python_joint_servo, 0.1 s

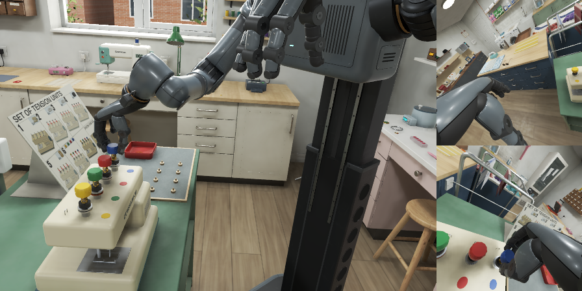R joints 25 26 -36 97 -1 -105 95, 578 -227 250, 0 0 -100, 49 -87 0, 25, tips 17 24 124, 25 65 125, 6 64 125, -13 42 57. L joints 37 67 -12 127 61 -95 48, 549 258 541, 0 0 -100, -100 0 0, 96, tips 17 13 122, 29 -106 123, 6 -107 125, -18 -107 121. Torso joints 865. Camera 857 516 597, -59 -70 -40, -78 62 6
right.servo_j([0.428, 0.461, -0.630, 1.685, -0.023, -1.833, 1.665])
right.gripper.move(0.025)
right.move_thumb(0.017, 0.024, 0.124)
right.move_index(0.025, 0.065, 0.125)
right.move_middle(0.006, 0.064, 0.125)
right.move_ring(-0.013, 0.042, 0.057)
left.servo_j([0.640, 1.174, -0.216, 2.212, 1.061, -1.661, 0.839])
left.gripper.move(0.096)
left.move_thumb(0.017, 0.013, 0.122)
left.move_index(0.029, -0.106, 0.123)
left.move_middle(0.006, -0.107, 0.125)
left.move_ring(-0.018, -0.107, 0.121)
torso.move(0.865)

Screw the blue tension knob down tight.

right.servo_j([0.408, 0.515, -0.649, 1.737, 0.008, -1.770, 1.604])
right.gripper.move(0.028)
right.move_thumb(0.017, 0.021, 0.124)
right.move_index(0.025, 0.067, 0.125)
right.move_middle(0.006, 0.066, 0.125)
right.move_ring(-0.013, 0.041, 0.058)
left.servo_j([0.640, 1.174, -0.215, 2.214, 1.062, -1.662, 0.841])
